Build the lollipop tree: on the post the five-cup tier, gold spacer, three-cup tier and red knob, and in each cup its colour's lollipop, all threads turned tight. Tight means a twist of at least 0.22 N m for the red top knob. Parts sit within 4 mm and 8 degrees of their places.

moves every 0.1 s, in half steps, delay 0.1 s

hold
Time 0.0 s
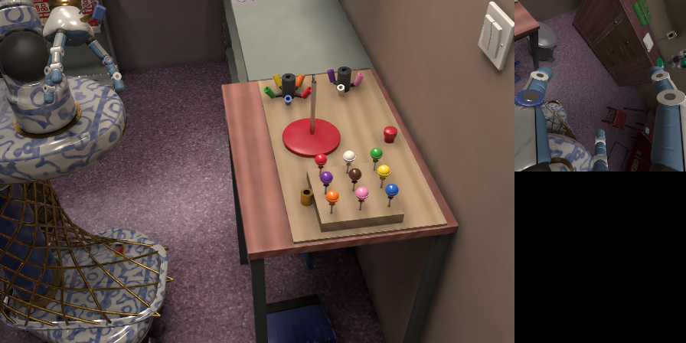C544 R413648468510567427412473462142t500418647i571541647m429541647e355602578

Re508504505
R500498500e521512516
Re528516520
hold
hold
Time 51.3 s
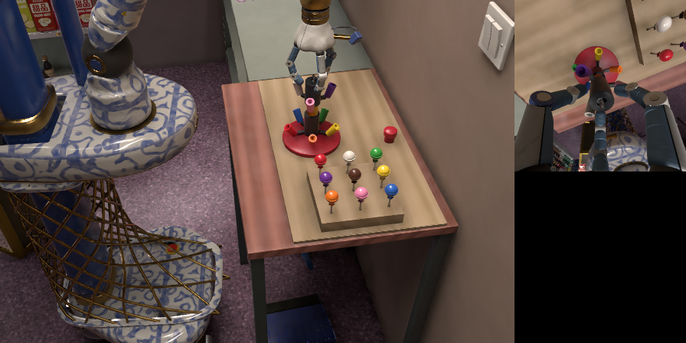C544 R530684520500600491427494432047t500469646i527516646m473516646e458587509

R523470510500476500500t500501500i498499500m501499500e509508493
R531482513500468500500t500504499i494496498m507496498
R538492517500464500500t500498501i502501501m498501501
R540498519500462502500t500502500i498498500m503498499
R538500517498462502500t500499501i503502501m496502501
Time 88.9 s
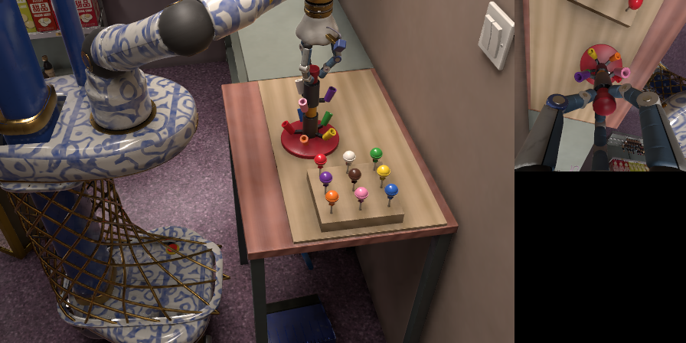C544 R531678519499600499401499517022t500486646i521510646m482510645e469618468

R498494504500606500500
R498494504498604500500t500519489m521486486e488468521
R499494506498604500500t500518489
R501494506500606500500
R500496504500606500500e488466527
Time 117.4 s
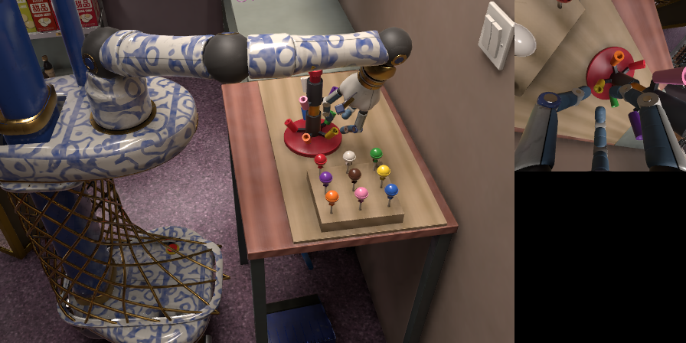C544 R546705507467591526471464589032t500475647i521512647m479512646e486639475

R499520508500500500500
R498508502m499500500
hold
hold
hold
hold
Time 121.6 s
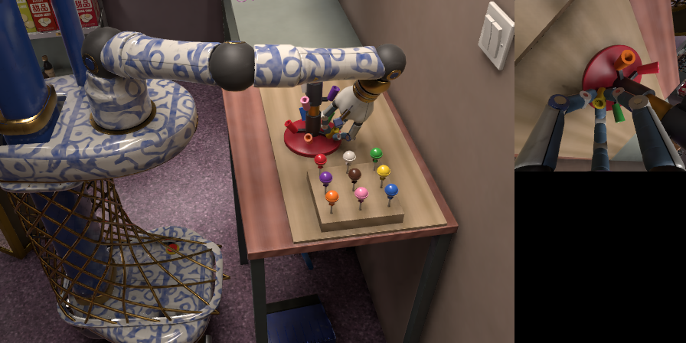C544 R543716512464590524465463586012t500486647i512507647m488507646e488645477

R495498492500518500500e486500477
R491500489500526500500t500508497i489493494m507495496
R487500487500532500500t500507497i491494495m506496497
R483500485500536500500
R483500485500536500500
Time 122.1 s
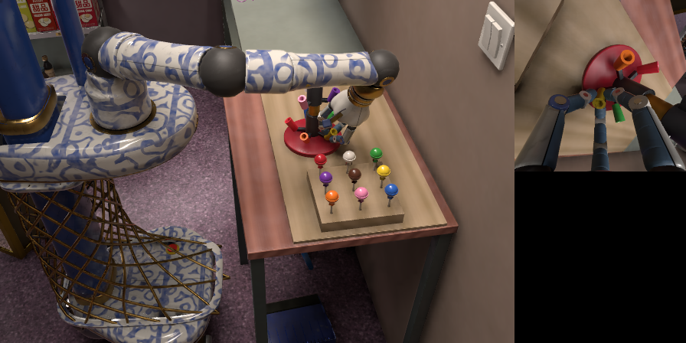C544 R541715510470590531484464592012t500486647i512507647m487507646e484644471

R487500489500528500500
R489500493500520500500
R494500497500512500500
Ri490493495m508495496
Rt500508497i489492494m510493495
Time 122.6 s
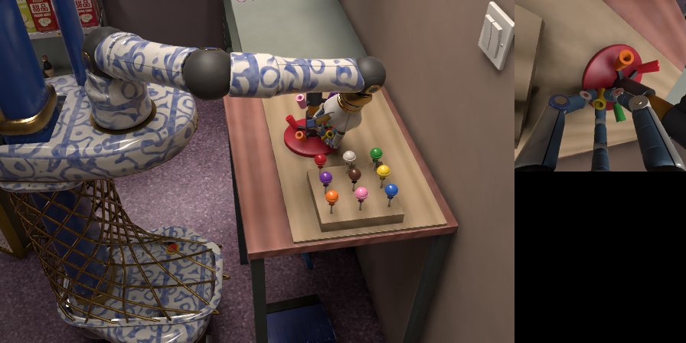C544 R539715508477591536502464593013t500486647i511508647m487508647e477640463

Rt500509496i489491493m511492494
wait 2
R502500500500492500500
R504500504500484500500
R511500507500476500500
R513500509500470500500t500508496i490493494m509494495
R513500509500474500500t500506497i492494496m507496496
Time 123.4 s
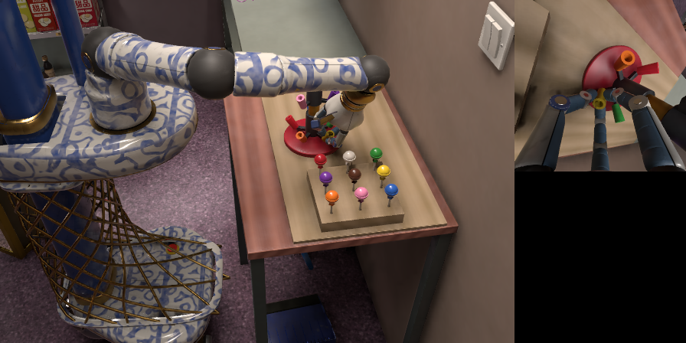C544 R540715509474590534493463593012t500486647i511507647m487507646e480641466

R509500507500482500500
R504500506500490500500t500507497
hold
hold
hold
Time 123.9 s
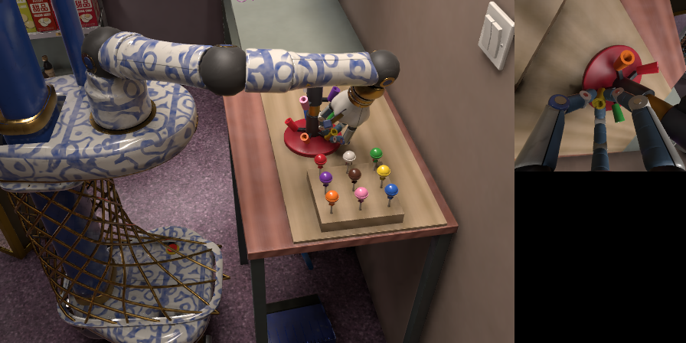C544 R542715510469590530479463591013t500486647i512507647m487507646e484643471

hold
Rt500504499i496497498m504498499
Rt500501500i499500500m500500501
Rt500499500i501501500m499500500
Rt500498499i501501499m499501499
Rt500498499i502501499m498501499
Rt500497500i503501500m497502500
Rt500492500i508504500m493504500
Ri508504500
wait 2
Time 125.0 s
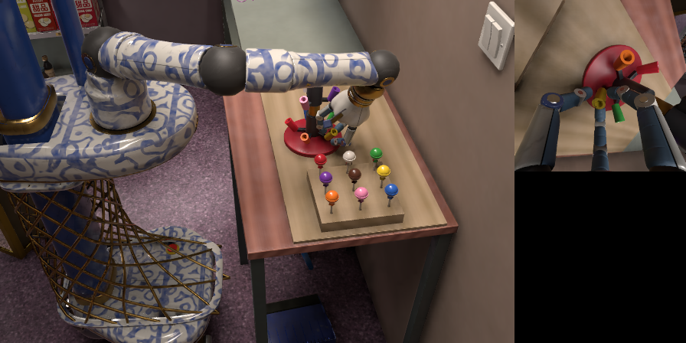C544 R542716510469590530479463591029t500477647i519511647m480511646e484643471

Ri501501500
hold
R500498500
hold
R502498498
hold
R500498500
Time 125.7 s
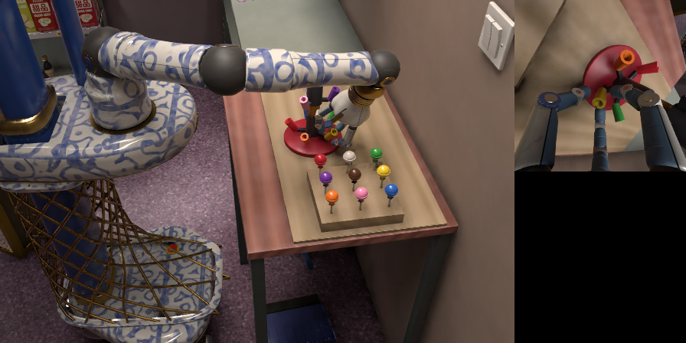C544 R542715510469590530479463591034t500475647i522513647m478512646e484643471

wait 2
R500500500
hold
R502496498e500506498
R504490496
R507482491498500498500
R511472489496500496500t500497500i502501500m498502501
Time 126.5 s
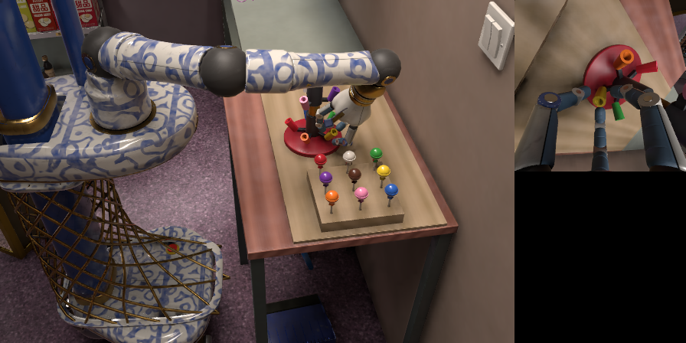C544 R543714509469590530480463591034t500475647i522513647m478512646e484644471

R518468480494500495500t500495500i504502500m496503501
R528464474491500491500
R529458469485500485500
R527448470480500482500
R520432478480500480500
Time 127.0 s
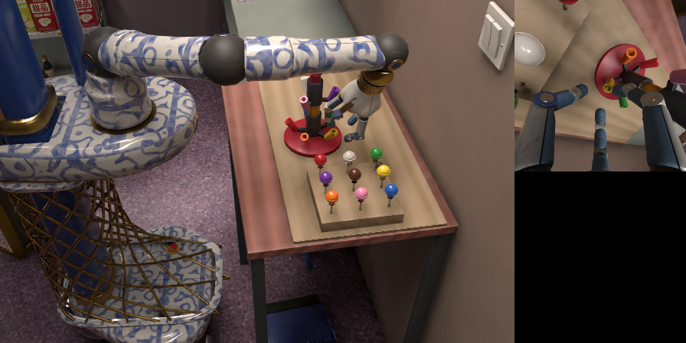C544 R549705504476594523477472593042t500470647i525515647m475515647e484638473

R515416487480500480500e474440504
R503404494480500482500e470438505
R496400504482500481500
R482410520485500485500
R467424533489502491500
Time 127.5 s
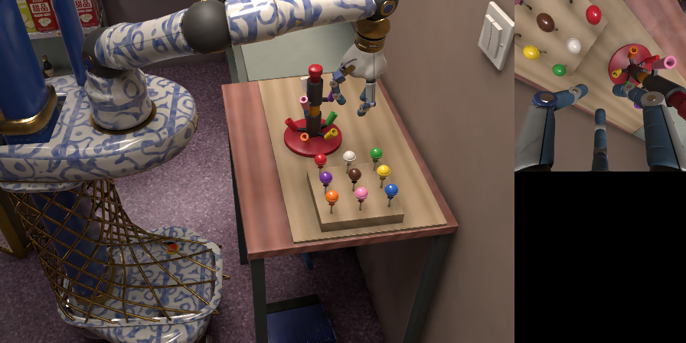C544 R552683500494600505474493596043t500470647i526515647m475515647e477621475

R450440550496504494500
R439452561498504498500
R435462566500504500500
R439472563502504502500e469466509
R454488548502504502500e480480504
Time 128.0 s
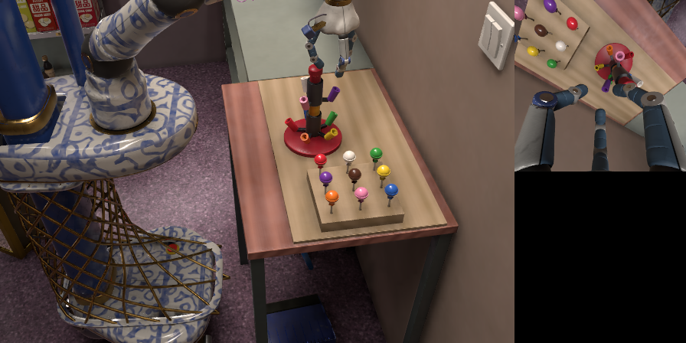C544 R539667513501600499476501597043t500470647i526515647m475515647e465604478

R469502533
R483512517
R495514506
hold
hold
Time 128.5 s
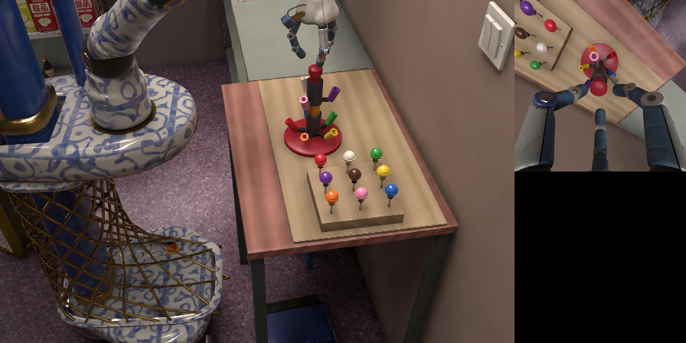C544 R531668521500600500478500598043t500470647i526515647m475515647e462601478

hold
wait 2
R500506498
R502512498
R502522498
R502528500
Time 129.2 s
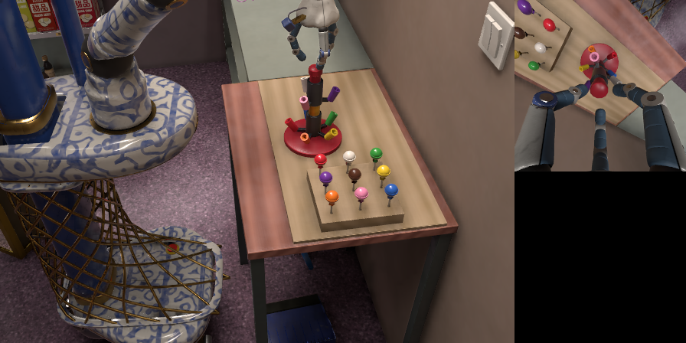C544 R531669520500600500478500598043t500470647i526515647m475515647e462602478

R502530500
R502528498t500503500i497498500m503498500
R500522498t500506500i495497500m505497500
R500514500m505497500
Rt500506500i495497500m505497500
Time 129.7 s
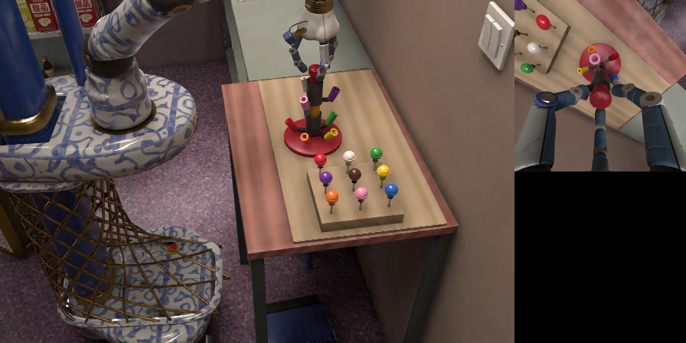C544 R532677520500600500478500598038t500473647i524513647m477514647e464604477

Rt500506500i495497500m505497500
R500500500t500500499i499500500m505497500
Rt500503499i497498499m502499499
R500502500500500502500t500512495i486492493m512493493
Rt500519492i478487488m520488488
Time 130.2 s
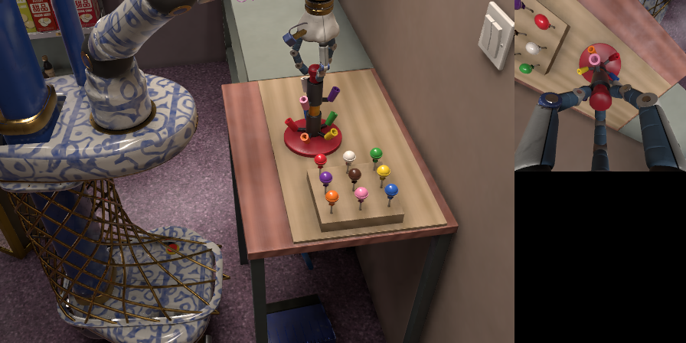C544 R532677520500600500478500598030t500477647i521512647m482511647e464604477

R500500500t500519491i477487487m521488487
Rt500518492
R500500500500508500500i479486488
R500500500500546500500m520488488e495490508
R500500500498586500500
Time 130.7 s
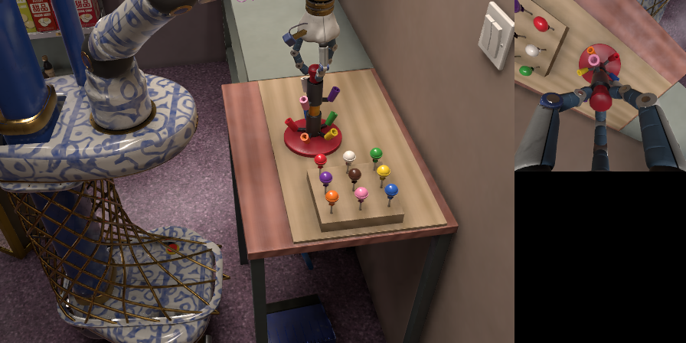C544 R532678520499600500492500600027t500478647i520511647m483511646e464603478

R500500500498606500500t500519491i477486486m521487487
R498500500500610500500t500521490i474485484m524485485e486472529
R498500498500610500500t500524488i472484482m526484483
R498500500500610500500t500525487i471483481m527483481
R498500500498610500500i471482481e489476531
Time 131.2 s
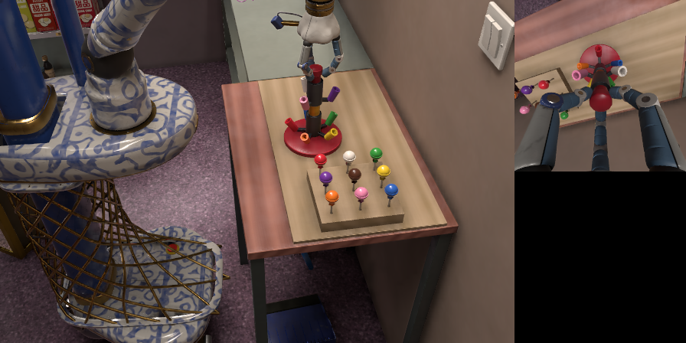C544 R531678520499600500573501568027t500479646i519511646m483511646e461597484

R498502500500610500500
R498502502500610500500
R498502502500612500500
R498502502500610500500e494486529
R500502502498610500500
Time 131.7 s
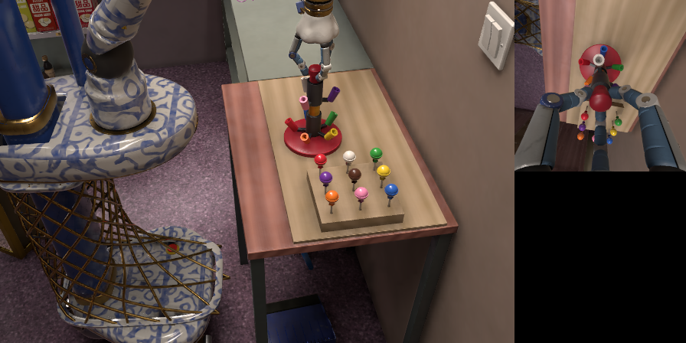C544 R531678520499600500596501472026t500479646i519511646m483511646e458591494

R500502502498608500500
R500502504500610500500
R500502504500612500500e498492522
R500502504500608500500
R502502504500610500500t500524488i470484481m525480482
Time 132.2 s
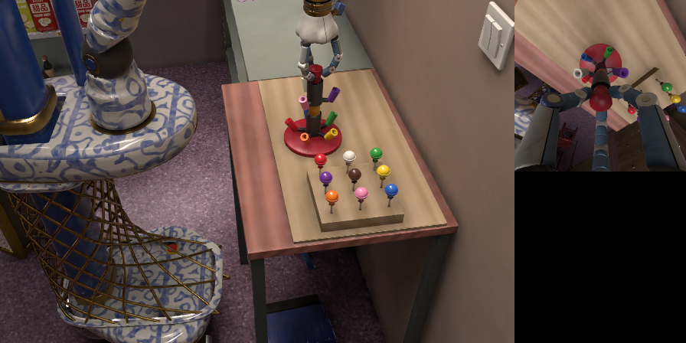C544 R531678520499600500527500404026t500479646i521510646m484512646e457588501

R502502504500608500500
R504502504500582500500
R502500500500464500500i467487481m521477483
Ri465489481
hold
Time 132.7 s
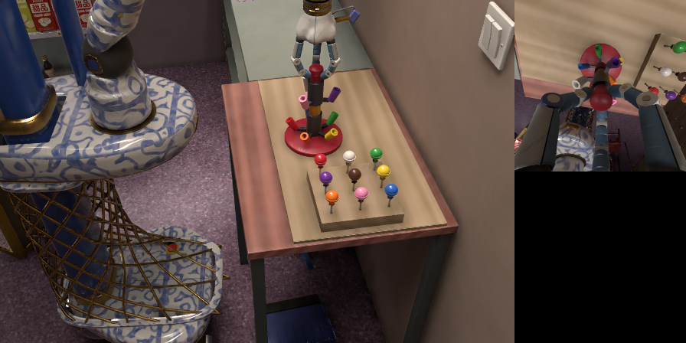C544 R531678520499600500493500400026t500478647i519512646m483510646e456587505

Ri470484481m526481482
hold
R496504498500506500500t500527484i468481477m529480477
R496506498500520500500t500528484i467481476m530479476
R496508498500528502500
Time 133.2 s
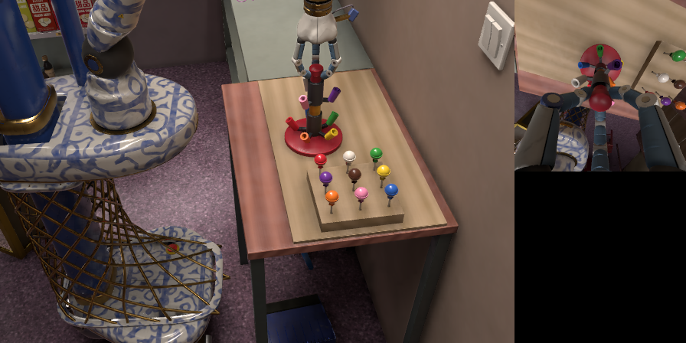C544 R531678520500600501489501401026t500478647i520511646m483510646e456587505

R498508500500532502500m529479477
R498508498500534502500
R498506498498534502500i464485476m526477478e504502500
R500506498498528502500t501528484i462486476m524475479
hold
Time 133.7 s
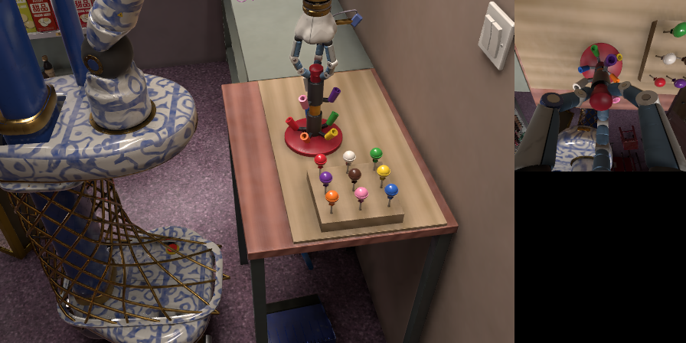C544 R530678520499600500462500408026t500479646i524507646m488513645e456586506

Ri460489476m522474480
hold
Rt501528484i459490475m521473479
R502506496500500500500t501516493i475492489m513484490
R502502496500496500500t500502500i497499500m502498500
R502500496500494502500t500499500i501500500m499500500
R502500498t500499500i501501500m499501500
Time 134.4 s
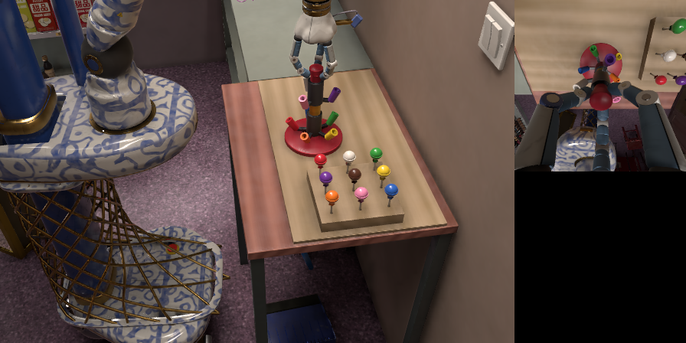C544 R530678520500600500461500408028t500477647i524507647m487513645e456586506

Rt500499499i501501499m498501499
Rt500499499i501502500
Rt500494499i504505500m491503500
Rt500494499i502506500m490502501
Rt500496500i500505500m492501501
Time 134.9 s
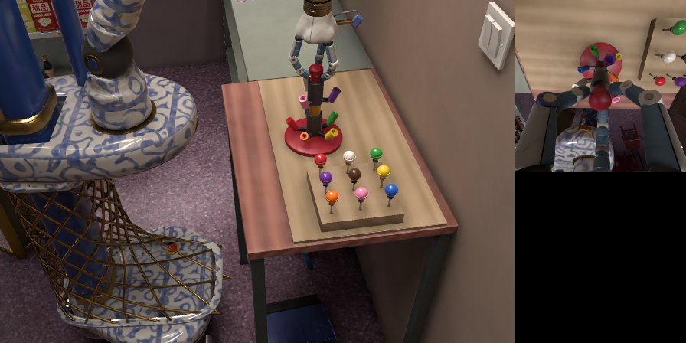C544 R531678520499600500462500407036t500473646i527509647m483515645e456587506

R500496500i498503500m495499501
R500488500t500501501
R500478496500498498500
R499470486498494498500
R498470472496488498500t500501500i499500500m501500500
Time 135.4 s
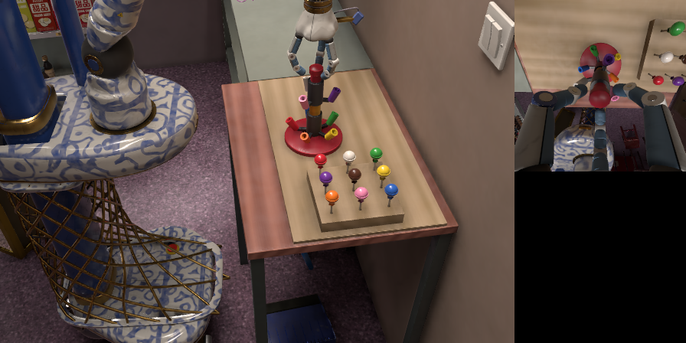C544 R531676520499600500463500407044t500470647i526515647m475515647e455586506

R498478454494480499500t500505498i493497498m506496498
R497488436492472497500t500502500i499500500m501499500
R495498424490468495500t500504499i496498499m504498499
R495510420490466495500t500509497i490494496m510494496
R495520420488464495500t500499501i500500501m499501501
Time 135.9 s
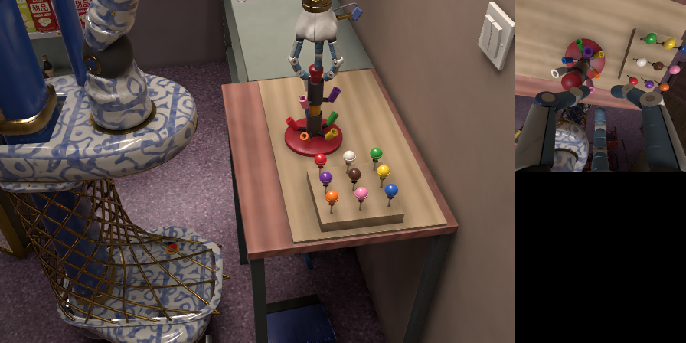C544 R530671506503600495482495402037t500473646i523513646m477513646e451584504

R495528422488464495500
R495532424490466495500t500495502e490502473
R495536424490466495500e491504471
R495538424487464493500e492506473
R494538426487464493500
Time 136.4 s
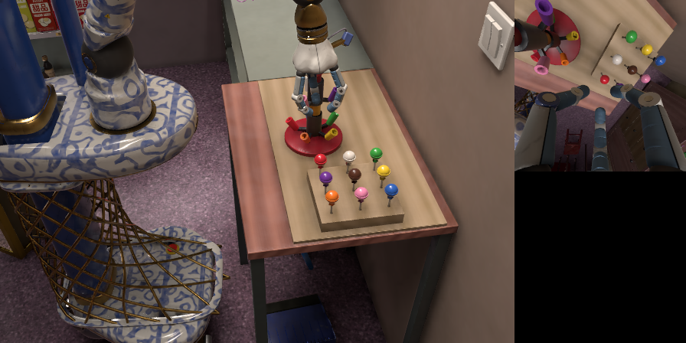C544 R530679485510599488515486402037t500473647i523513647m477513647e448584498

R494538426488464495500
R495538424490464495500
R495538424490464495500
R496538426487466493500
R496540432490468495500
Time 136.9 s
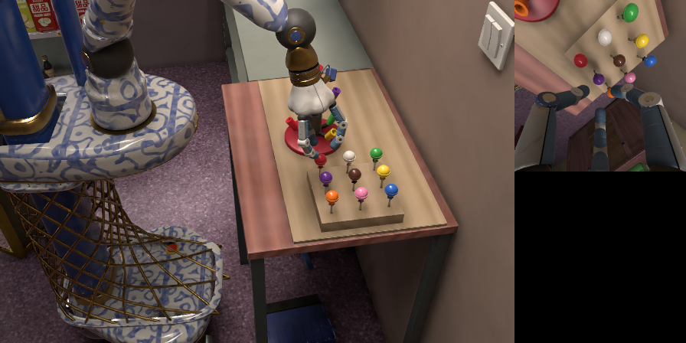C544 R529689465521596484546476414037t500473647i523513647m477514647e447587489

R499542440492472495500
R504540451494480497500
R505534469494488499500
R505524486
R502514496e503508488
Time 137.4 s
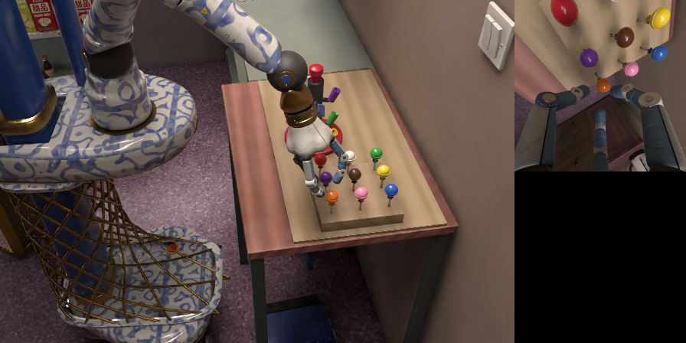C544 R530700450528594482562468429037t500473647i523513647m477514647e449593479

R502504498500500498500e499504492
hold
hold
hold
hold
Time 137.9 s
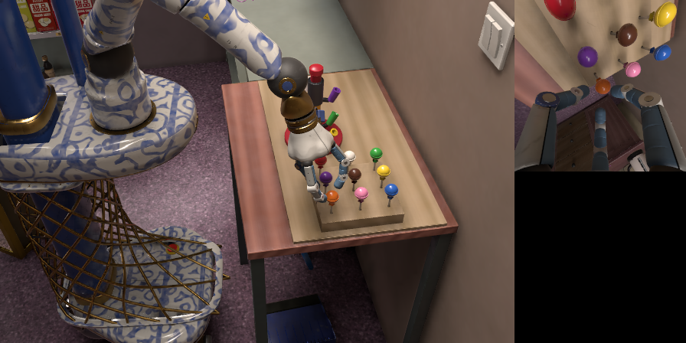C544 R530702450529594482562467429037t500473647i523513647m477514647e449594478

hold
R502502502
R508506503
R512512503
R514518501
R512522499
R508522497t500503500i497498500m503498500
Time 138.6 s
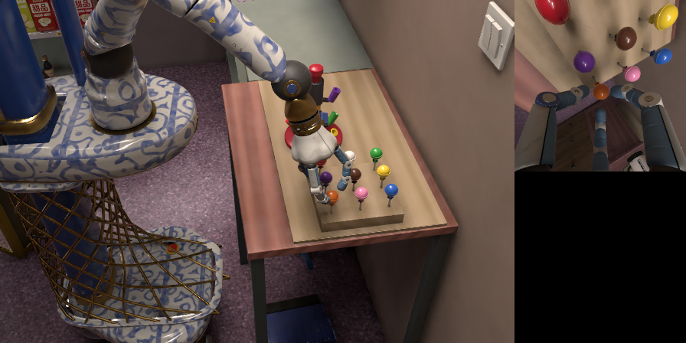C544 R533704450529594482562467429037t500473647i523513647m477514647e452595477

R506518497t500506500i495497500m505497500
R504510498
R502504498t500506500i495497500m505497500
Rt500506500i495497500m505497500
R500500500t500501500i499499500m505497500
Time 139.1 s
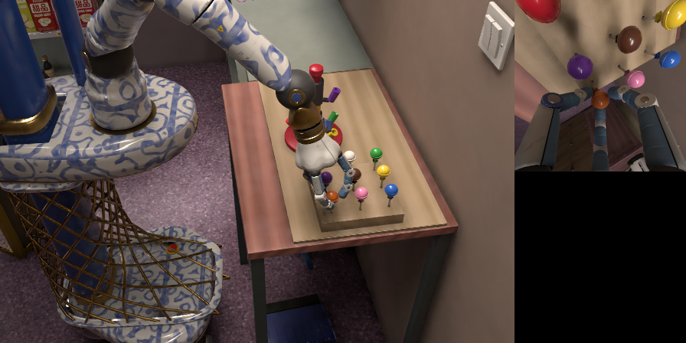C544 R534708450529594482562467429026t500479647i518511647m482511647e455598476

Rt500502499i497498499m502498499
Rt500506497i492495496m506496496
Rt500508496i490494495m508495495
hold
R500492500t500507497
